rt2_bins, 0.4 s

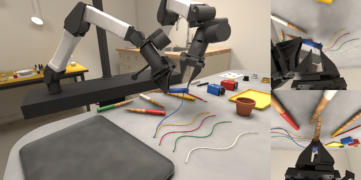R 397 133 80, 46 39 -79, -53 84 11, 15. L 458 180 120, 7 -50 -87, 77 58 -27, 26. Camera 899 -231 312, -86 38 -34, 43 90 -6

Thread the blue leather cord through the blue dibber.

0 128 128 128 128 128 128 221 124 136 129 121 120 112 166
